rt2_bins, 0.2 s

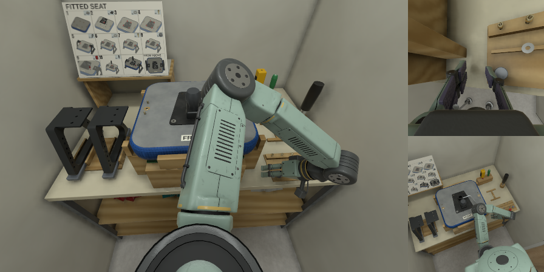R 555 -287 757, 45 36 -82, 0 -92 -40, 40. Base. Head -4 47. Camera 235 -6 1327, 68 -5 -73, -7 -100 0

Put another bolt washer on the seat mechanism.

0 126 128 128 128 129 112 170 128 128 128 128 128
